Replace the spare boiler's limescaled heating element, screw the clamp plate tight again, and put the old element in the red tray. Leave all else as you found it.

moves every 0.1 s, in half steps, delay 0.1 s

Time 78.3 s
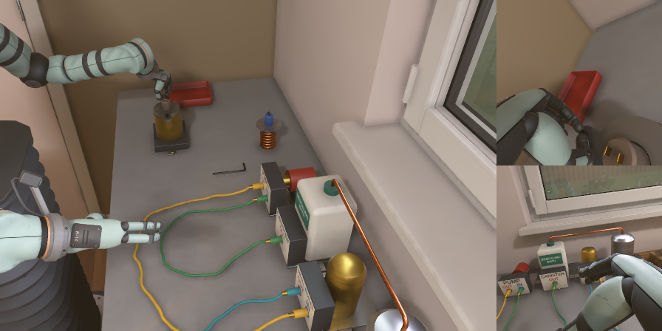C539 R453629362521561576597498475080t513490603i518589604m503590605e362626295 L438662521500600500471500404000t514469590i515452592m505462553e356630503

L498498499t501503500i500498500
Lt501504500i500497500
Lt500502500i500497500
Lt500502500i500497499m500501504
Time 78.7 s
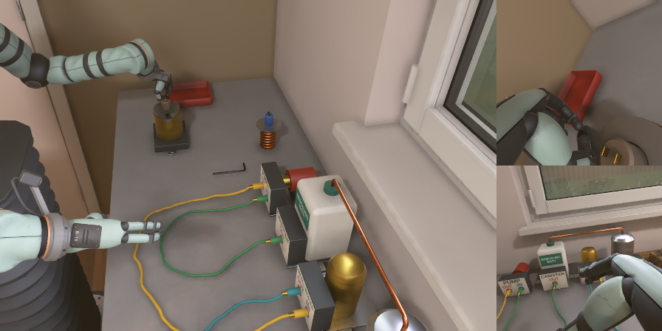C539 R453629363521561576597498475080t513490603i518589604m503590605e362626295 L438662521500600500471500404004t515472590i515449592m505462553e357630502

Lt500501501m500500505
Li499499500m500500505
Lm500500505
Lm500501504
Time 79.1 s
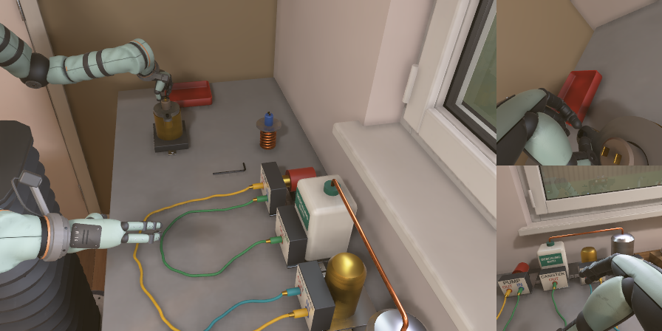C539 R453629362521561576597498475080t513490603i518589604m503590605e362626295 L438662521500600500471500404007t515474590i515446592m505463558e357630502

hold
Lm500500502
Li500501500
L499498502500528500500t500499499i500502499
L499498502500570500500t500496498i501505498m500500498
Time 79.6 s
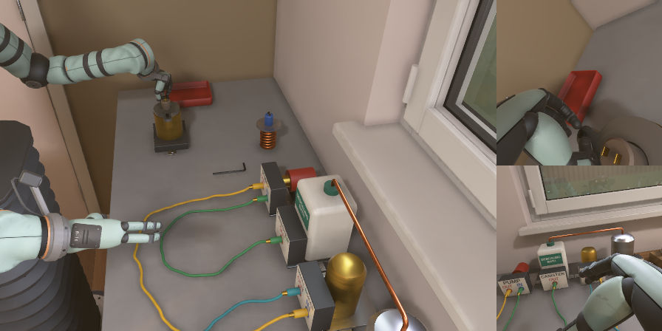C539 R453629362521561576597498475080t513490603i518589604m503590605e362626295 L438662521500600500469500405007t515474591i515446592m505464562e357630502

L498496503500598500500t500500499i500502499m500499500
L499496502500606500500t500498499i500503499m500500499e444416590
L499496502498608499500t500501501i500498501m500500501
L497498500497608500500t500501501m500500501
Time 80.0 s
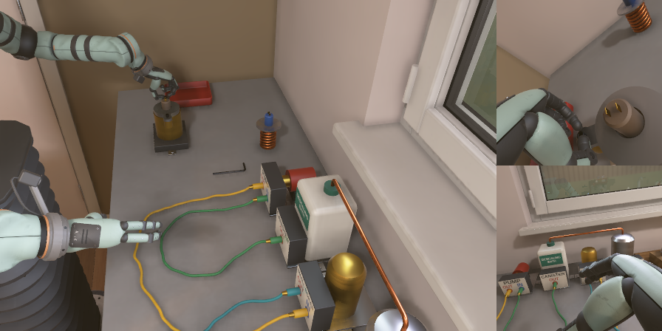C539 R452629363521561576597498475080t513490603i518589604m503590605e362625295 L438662521500600501420500441004t515472589i515449591m505463561e346617519

L500496500497608500500
L500494503497606500500e521440533
L501494506498606499500
L503494502498606499500
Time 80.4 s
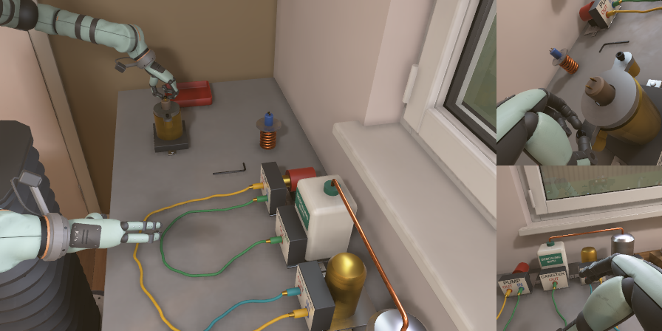C539 R452629363521561576597498475080t513490603i518589604m503590605e362626295 L438662522498600501404498527005t515473590i515448592m505463562e345601529

L501494498498606499500
L501494496498606499500
L501494496498608499500
L500494497499608502500
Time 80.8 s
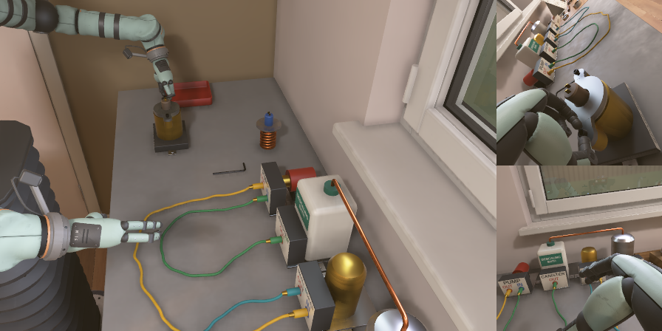C539 R452629363521562576597498475080t513490603i518589604m503590605e362626295 L439662521500600500452500588005t515473590i515448592m505463562e359602527

L500496497502606501500
L498496496502606501500
L497496498502606501500
L497496498503606502500
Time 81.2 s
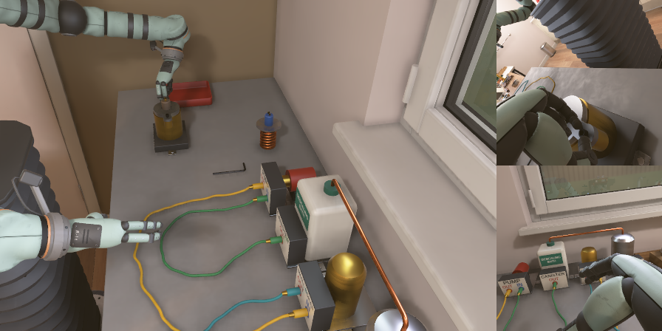C539 R453629363521562576597498475080t513490603i518589604m503590605e362626295 L439662521501600499521501598005t515473590i515448592m505463562e381600519

L497496498503606502500
L497496498503606502500t500499500i500501500
L496496499504580501500t500495500i500505500
L497496500503536500500
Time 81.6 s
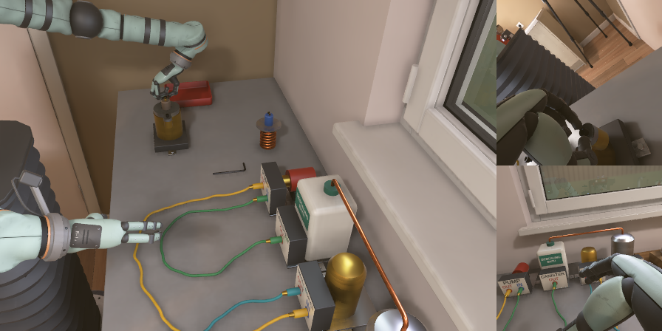C539 R453629362521561576597498475080t513490603i518589604m503590605e362626295 L439662520500600499588500547005t515473590i515448592m505463562e395598509

L496498502502508501500i500505500
Lt500498500i500499499
Lt501500499i501504498
Lt501494496i502509495m500500498
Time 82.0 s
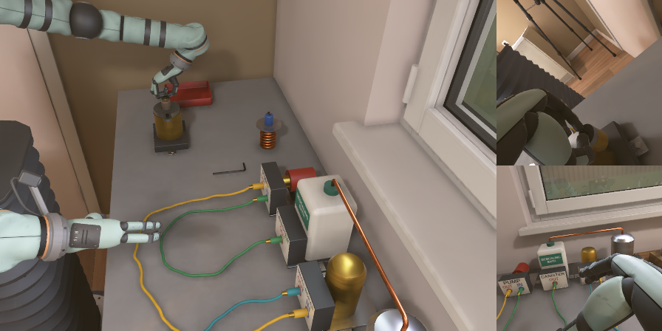C539 R452629362521561576597498475080t513490603i518589604m503590605e362626295 L439662521500600500592500539000t514469590i515450592m505463562e395598508

Lt502489493i503514492m500500497
Lt502488493i503515491
Li503515491m500500497
hold
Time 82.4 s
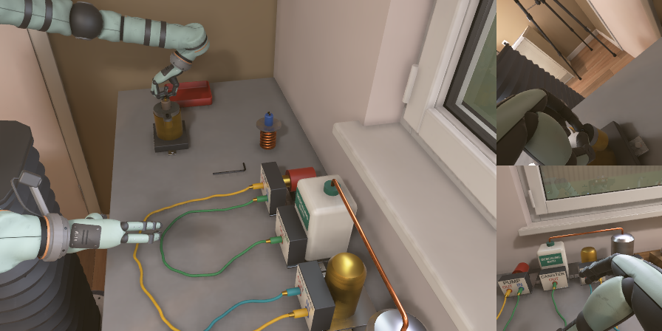C539 R452629362521561576597498475080t513490603i518589604m503590605e362626295 L439662520500600500592500539000t515468589i515451592m505463559e395598508

Lt501487493m500500497
hold
hold
L497498500500468500500m500500498
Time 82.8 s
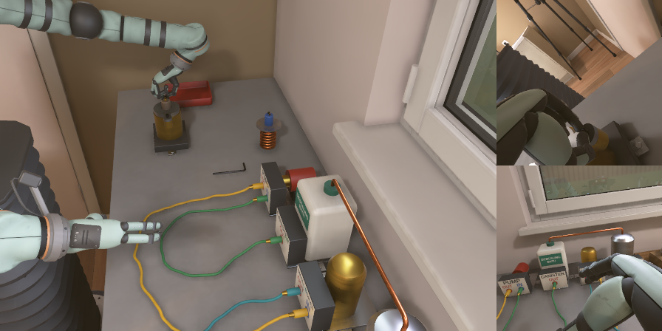C539 R452629362521561576597498475080t513490603i518589604m503590605e362626295 L439662520500600500592500539000t515468590i515451592m505463556e395598508

L499498502500420500500
L499498502501392498500
L498498503501382498500m500499498
L498498503498380499500
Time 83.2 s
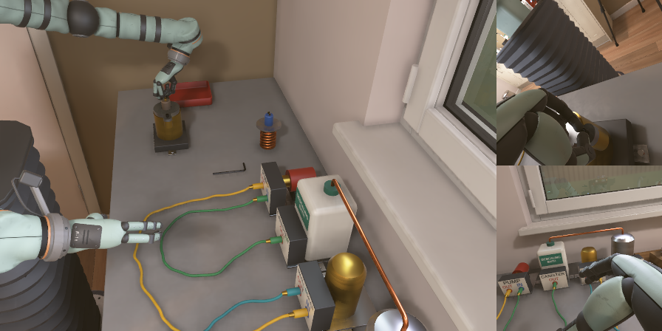C539 R453629363521561576597498475080t513490603i518589604m503590605e362626295 L439662521500600501554500584000t515468590i515452592m505463554e392598512

L496498502498382499500
L496498502500382500500e385514552
L497498500500380500500
L497498500501380498500
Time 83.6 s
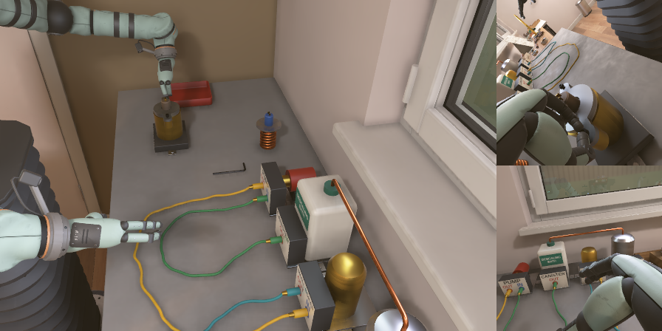C539 R452629363521561576597498475080t513490603i518589604m503590605e362625295 L439662521499600501468499595000t515468590i515452592m505462553e370602524

L496498499500382497500
L496500499500384497500
L495500496498390499500e441494509
L496500492498392499500e452548477
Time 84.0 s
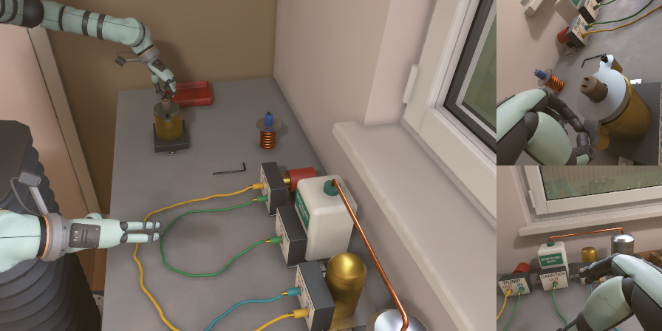C539 R452629363521561576597498475080t513490603i518589604m503590605e362625295 L438662522499600501410499544000t515468590i515452592m505462553e349599530

L498500493500388497500e469584455
L498500496501382498500
L498498496501380498500
L501498496502380497500
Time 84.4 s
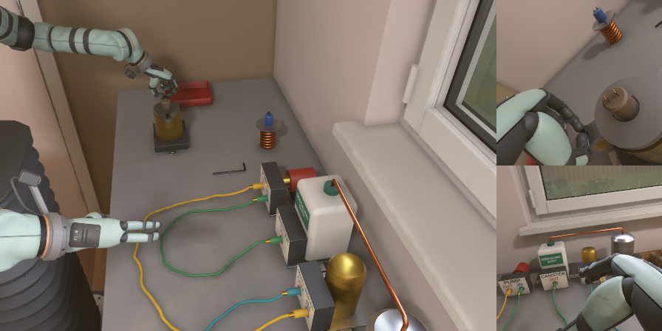C539 R452629363521561576597498475080t513490603i518589604m503590605e362626295 L438662522499600499412499453000t514468590i515452592m505462553e343613523

L501498496502380497500
L501498496503402500500t502492496i502508495
L501498496502450501500t500499500i500501500
Lt500501500i499499500
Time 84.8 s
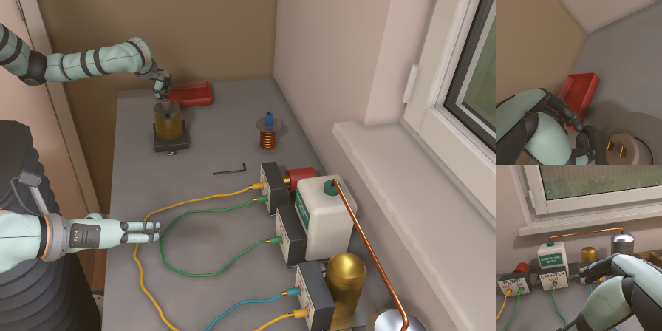C539 R452629362521561576597498475080t513490603i518589604m503590605e362626295 L437661521500600500469500405000t514468590i516452592m505462553e355629504

L501500498500498500500t500502500i499498500
Lt501503500i500498499
Lt501503500i500497499
Li500498500
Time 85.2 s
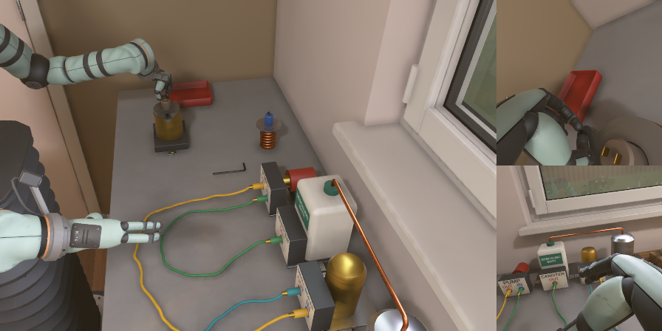C539 R452629363521561576597498475080t513490603i518589604m503590605e362626295 L438662521500600500471500404003t514471590i515450592m505462553e357630502

Li500498500m500501503
Lm500501506
Lt500501501m500501506
Lm500500505
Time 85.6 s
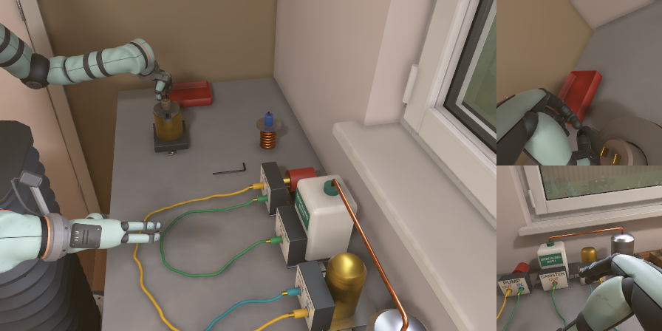C539 R453629362521561576597498475080t513490603i518589604m503590605e362626295 L438662521500600500471500404005t514472590i515447592m505463557e357630502

Lm500500504
hold
L497496500500520500500
L499496502500562500500
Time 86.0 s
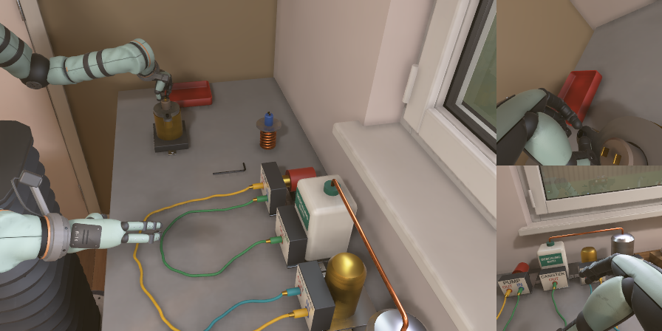C539 R453629362521561576597498475080t513490603i518589604m503590605e362626295 L438662521500600500469500405005t514473591i515447592m505464562e357630502

L498496503500594500500
L496498502498606499500
L499498502498608499500
L500496500497608500500
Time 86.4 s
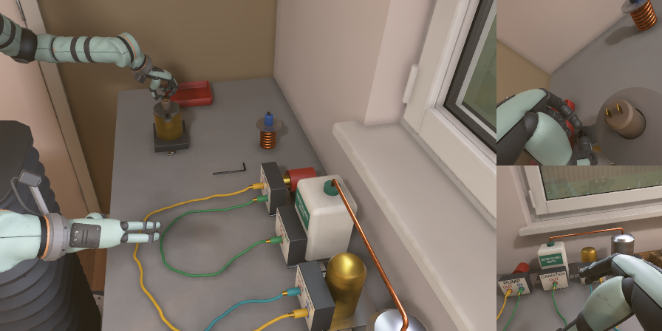C539 R452629363521561576597498475080t513490603i518589604m503590605e362625295 L438662521500600501416500446006t514473591i515447592m505463562e346619517

L500496500497606500500
L500494503498606499500
L502494504498606499500e533466516
L503494502498606499500
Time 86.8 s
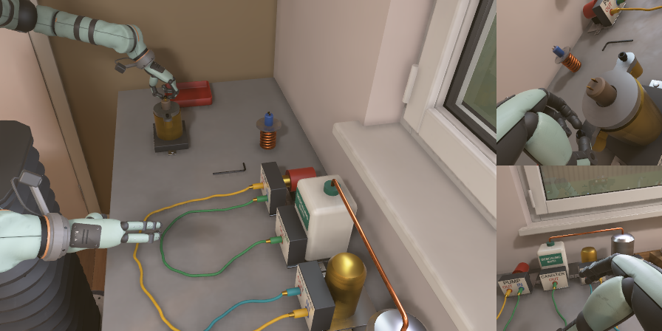C539 R452629363521561576597498475080t513490603i518589604m503590605e362626295 L438662522499600501403499523005t514473591i515447592m505463562e344602529

L503494500497606498500
L501494496497606500500
L501494496499608502500
L501494496500608500500
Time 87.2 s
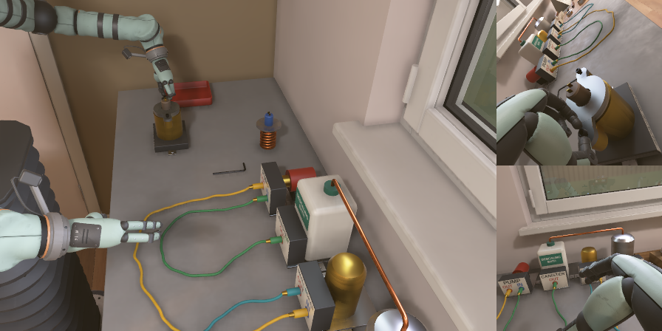C539 R452629363521562576597498475080t513490603i518589604m503590605e362626295 L439662521500600500449500586005t514473591i515447592m505463562e358603527

L498496496500606500500
L498496496502606501500
L498496496502606501500
L497496498503608502500
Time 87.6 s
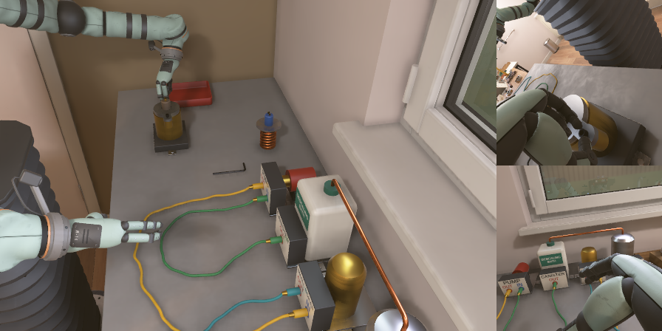C539 R453629363521562576597498475080t513490603i518589604m503590605e362626295 L439662521501600499527501596005t514473591i515447592m505463562e380601519

L497496498503608502500
L497496498503606502500
L496496499504586501500t500495500i500505500
L496496499503544500500
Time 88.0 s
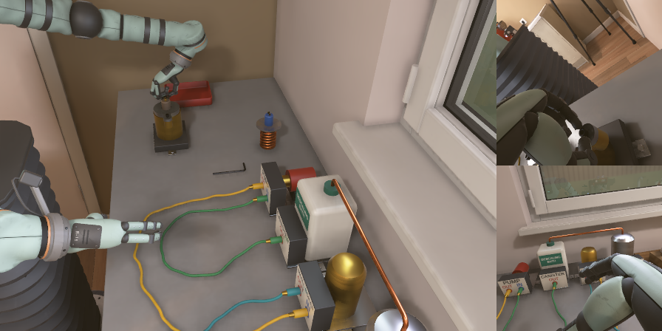C539 R453629362521561576597498475080t513490603i518589604m503590605e362626295 L439662520500600499587501549005t514473591i515447592m505463562e395598509

L496496499502512501500i500505500
Lt501500500i500500499
Lt501498497i501504497
Lt502493495i502509495m500500498
Lt502489493i503512493m500500497
